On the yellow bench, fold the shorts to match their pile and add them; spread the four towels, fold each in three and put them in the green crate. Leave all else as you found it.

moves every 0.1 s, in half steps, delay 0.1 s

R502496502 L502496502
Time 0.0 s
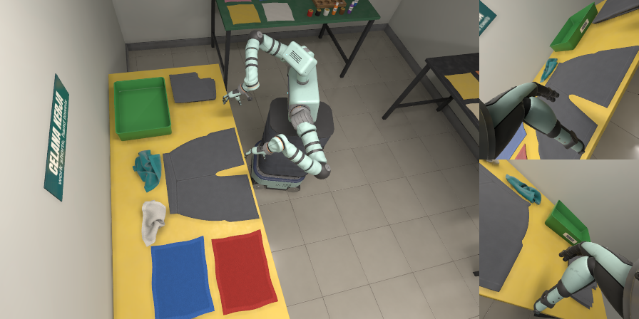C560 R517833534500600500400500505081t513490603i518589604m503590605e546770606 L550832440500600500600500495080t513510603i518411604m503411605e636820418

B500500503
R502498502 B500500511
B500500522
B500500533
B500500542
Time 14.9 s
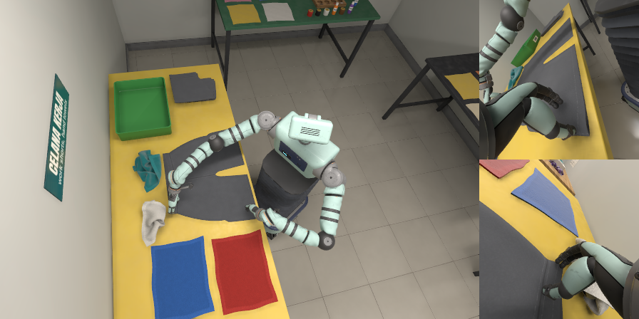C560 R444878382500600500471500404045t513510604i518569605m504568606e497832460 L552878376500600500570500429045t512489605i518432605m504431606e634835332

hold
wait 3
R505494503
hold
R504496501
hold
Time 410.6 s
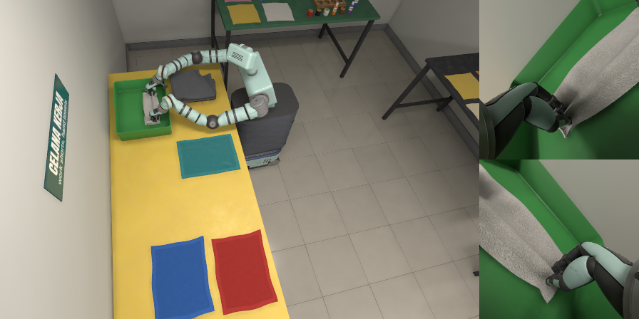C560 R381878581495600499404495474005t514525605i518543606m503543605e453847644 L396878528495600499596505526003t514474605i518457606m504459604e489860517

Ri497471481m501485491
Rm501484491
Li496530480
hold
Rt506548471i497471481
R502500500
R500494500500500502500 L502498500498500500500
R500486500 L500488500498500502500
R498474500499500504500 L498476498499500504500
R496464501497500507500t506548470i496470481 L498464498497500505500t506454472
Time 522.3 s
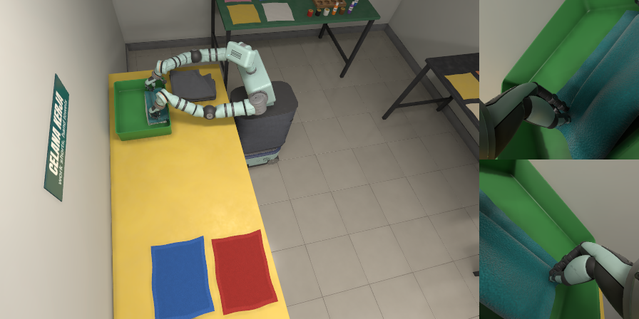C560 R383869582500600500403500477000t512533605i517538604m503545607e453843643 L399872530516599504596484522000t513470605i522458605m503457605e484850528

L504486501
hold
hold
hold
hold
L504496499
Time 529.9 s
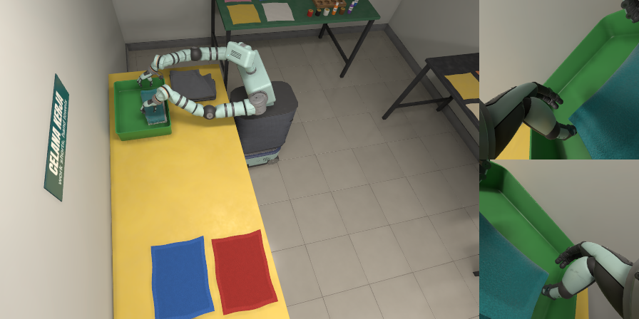C560 R378855580491600498403490476045t513511605i518568605m503568605e453835639 L392856527491600498597510524044t513489605i518432606m504432605e484847526

R557474513503498491500 L559472510500498490500
R555476515503498491500 L557476513500498490500
R553476515501500492500 L553474511503498491500
R544480511501500494500 L544478511
R532484507501500494500 L534484507501498496500
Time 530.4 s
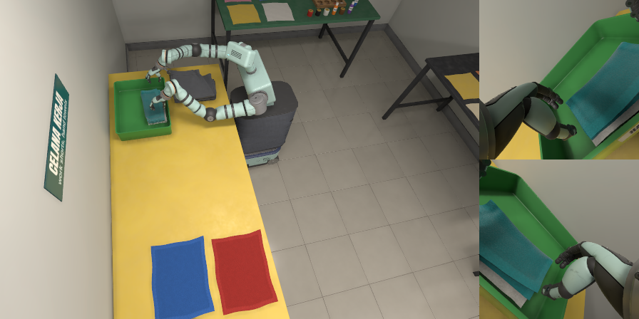C560 R392849584497600500403497474045t513511605i518568605m503568605e452835649 L406849530497600500597503525044t513489605i518432606m504432605e485854527

R517490503 L519492503
R508496501 L509496503500500498500
hold
hold
hold
hold
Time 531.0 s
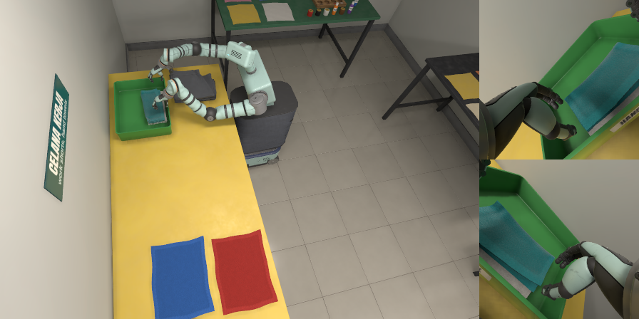C560 R395848585500600500403500474045t513511605i518568605m503568605e452834650 L409848531499600500597501526044t513489605i518432606m504432605e485855529

R500496500 L502496500
R500496498 L500496500
hold
hold
hold
R504488501 L504490501
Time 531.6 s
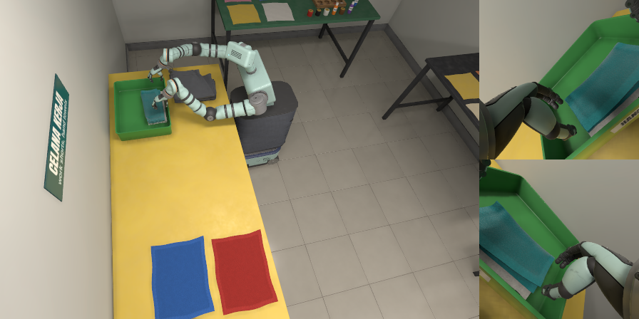C560 R394848585500600500403500474045t513511605i518568605m503568605e452834650 L409848531499600500597501526044t513489605i518432606m504432605e485854528

R506472501500500502500e507480495 L506472501e506474509
R506454501e517460491 L509454503e513450516
R509440503498500502500e522450486 L511442504498500502500e519436515
R509442503e521452482 L510444500e518434513
R504454501e521456480 L504452501e518434509
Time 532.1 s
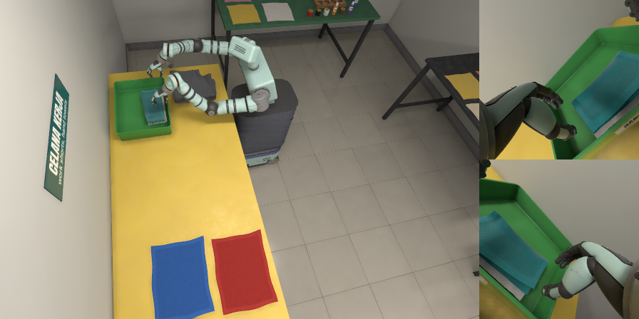C560 R395837585498600499403498474045t513511605i518568605m503568605e455825649 L410837531498600499597502526044t513489605i518432606m504432605e487845532

R500464500e521460480 L500462500e517438503
R500464498e521460480 L500464498e517440503
R502462500e521460478 L502464500e517440505
R502464502e523460478 L502464502e517438505
R502466500e522460476 L502466500500500500500e517436505
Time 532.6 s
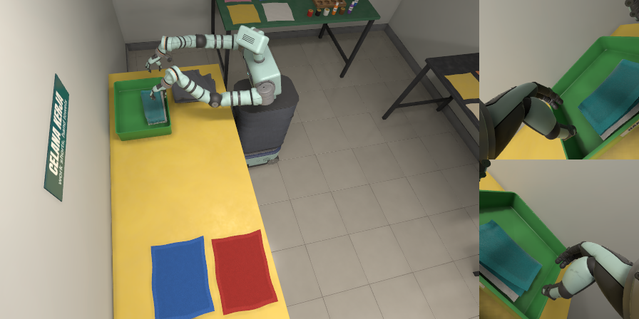C560 R395826585499600499403499474045t513511605i518568605m503568605e461813645 L409826531499600499597502526044t513489605i518432606m504432605e492828535

R502478500502500500500e522466474 L502476500e517442505
R500494500e516482477 L500492500502500498500e511462506
R500502500500500498500e508500485 L500502498e503484504
hold
hold
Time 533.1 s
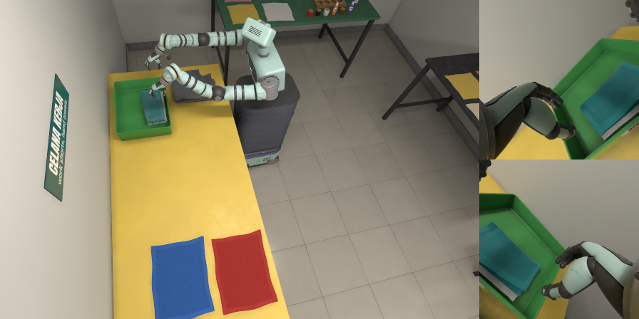C560 R395823585500600500403500474045t513511605i518568605m503568605e465807640 L409823531500600500597500526044t513489605i518432606m504432605e495816537

R504492501500500502500
L509492503
Le502494488
L504494501e503488471
Le505484459
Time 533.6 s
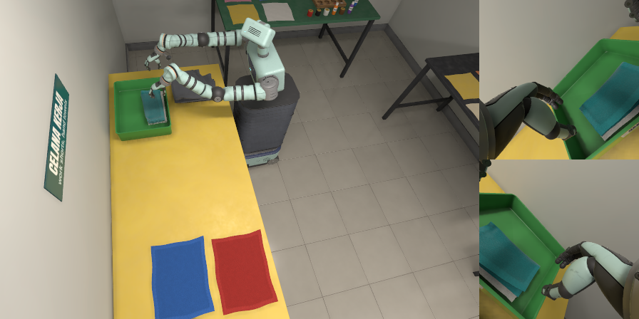C560 R394823585500600500403500474045t513511605i518568605m503568605e465807641 L409823531500600500597500526044t513489605i518432606m504432605e495817536

Le505482455
Le507478456
L506494501500502502500e505474459
Le508468462
Le507462466
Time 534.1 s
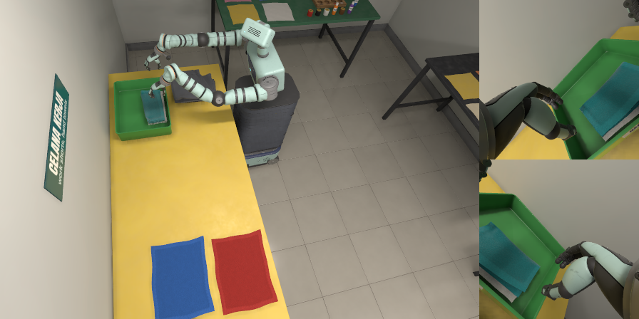C560 R394823585500600500403500474045t513511605i518568605m503568605e465807641 L409823531499600499597501525044t513489605i518432606m504432605e497813524

L504496501502500500500e508458472
Le507458479
R508496511500498500500 L510496509e506470485
R518498525500496500500 L520496523500498500500
R528500544500494500500 L531498541500496500500
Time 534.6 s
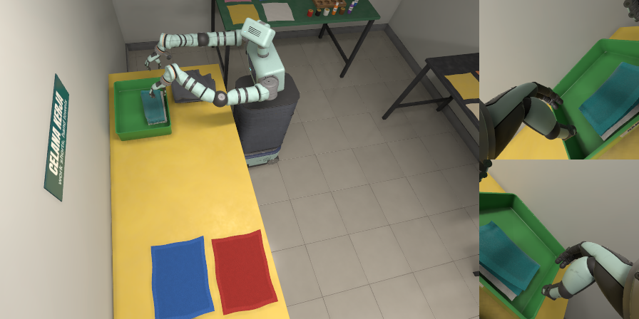C560 R395823586500600500404500473045t513511605i518568605m503568605e465807642 L410823532500600500597501526044t513489605i518432606m504432605e500803515

R535502561500492500500 L540502558500496500500
R540502570500492500500 L544504568500494500500
R540502570500492498500 L546504567502494500500
R540502570500490498500 L546504567502494500500
R540502568500490498500 L546504565500494500500
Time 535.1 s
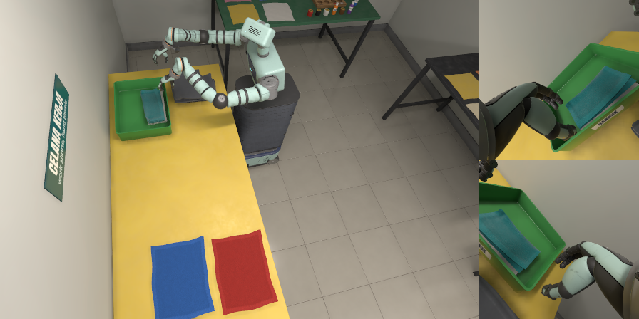C560 R404825603499600500406499466045t513511605i518568605m503568605e465817661 L420825549499600500595501531044t513489605i518432606m504432605e500806514

R540502568500492498500 L546504565500494498500
R540502570500492498500 L547504565502494498500
R540502570502490500500 L546504565502494500500
R540502568502490500500 L546504565500494500500
R540502568500492498500 L546504565500494498500e491476530
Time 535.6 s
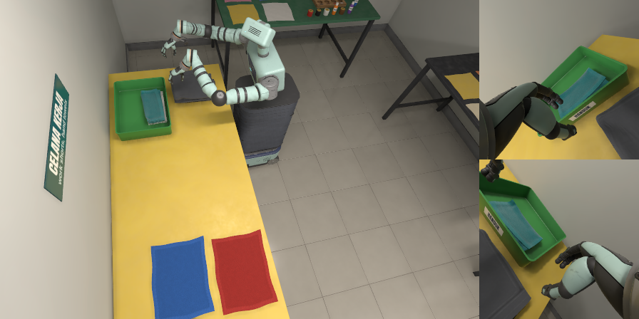C560 R415827623498600500409499458045t513511605i518568605m503568605e470822683 L432828568499600500593501537044t513489605i518432606m504432605e498806518

R540502568500492498500 L545504563500494498500e493470530
R540502566500490498500 L545504563500494500500
R540500566500490498500 L545504563502494500500
R540502568502490498500e545510553 L547506565502496500500
R540502568502492500500 L547504563500496500500
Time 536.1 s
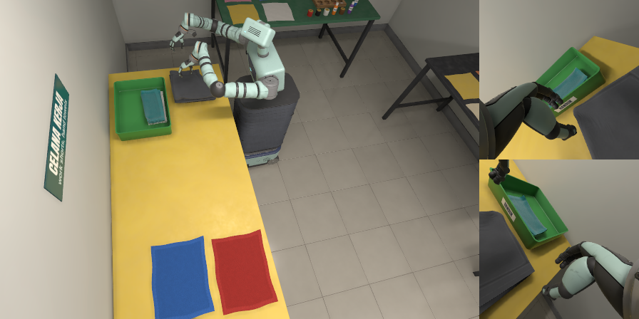C560 R425828642499600500413499450045t513511605i518568605m503568605e481824702 L444830586499600500591501542044t513489605i518432606m504432605e496799528

R540502568500492500500 L545504563500494500500
R540502568500490498500 L545504563502494498500
R540502568502490498500e551512540 L545504563502494498500
R540502566502492500500e550518534 L545504563500494500500
R538504567500492500500e552520530 L545504563500494500500e511466565
